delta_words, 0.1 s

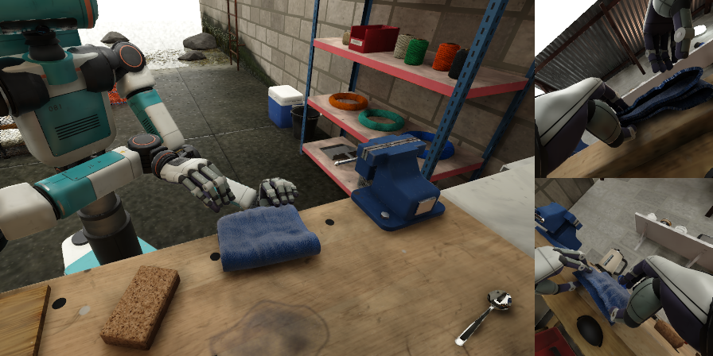R -88 375 442, 62 64 -45, 52 -76 -38, 47, tips 15 17 122, 21 78 123, 4 78 122, -12 79 119, -28 80 107. L 33 407 456, 27 -18 -95, 5 98 -17, 29, tips 15 -23 122, 21 -66 123, 4 -68 122, -12 -65 120, -28 -72 108. Camera 566, 1 58 82, 100 -2 0

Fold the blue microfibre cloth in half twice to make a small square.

R right 0 open 1t500500500i500500500m500500500r500500500l500500500 L down 1 tipaway 0 close 7t500496500i500505499m500504500r500505500l500504500
